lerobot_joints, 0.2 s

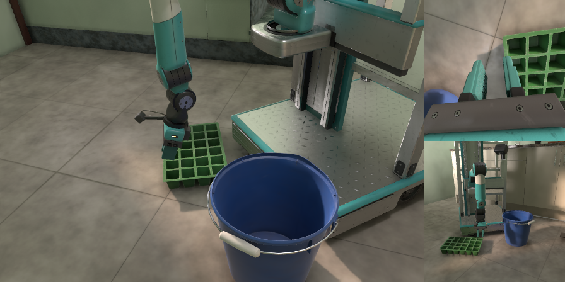R joints 1 71 118 4 -26 -162, 618 -120 180, 30 -6 -95, -30 -95 -3, 27. Torso joints 191. Camera 818 695 803, -32 -75 -58, -91 42 -5
{"j1.pos": 0.7, "j2.pos": 70.8, "j3.pos": 117.9, "j4.pos": 3.6, "j5.pos": -26.0, "j6.pos": -161.9, "grip.pos": 29, "t1.pos": 190.6}

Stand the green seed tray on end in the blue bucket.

{"j1.pos": -2.4, "j2.pos": 75.6, "j3.pos": 109.9, "j4.pos": 8.9, "j5.pos": -14.7, "j6.pos": -158.2, "grip.pos": 29, "t1.pos": 190.5}
